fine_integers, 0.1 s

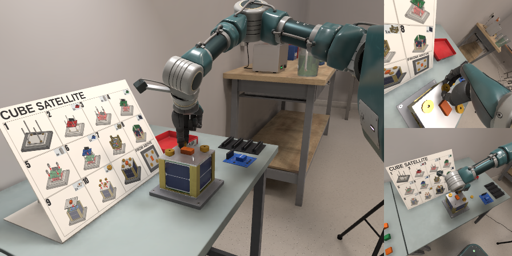R 512 -132 122, 0 1 -100, 21 -98 -1, 17, tips 15 31 124, 24 63 126, 6 63 125, -10 40 59, -21 40 54. Base. Camera 269 620 420, 26 -91 -31, -96 -27 -1
51178,-13241,12249,-31174,-3380,10,1659,1527,3132,12395,2397,6258,12573,576,6323,12515,-990,4045,5925,-2122,3999,5371,0,0,0

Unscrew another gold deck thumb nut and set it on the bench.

51157,-13277,12293,-30489,-7256,-27,145,1619,4106,12113,2293,5563,12374,581,5880,12319,-992,4143,5676,-2119,4095,5202,11,-7,-1
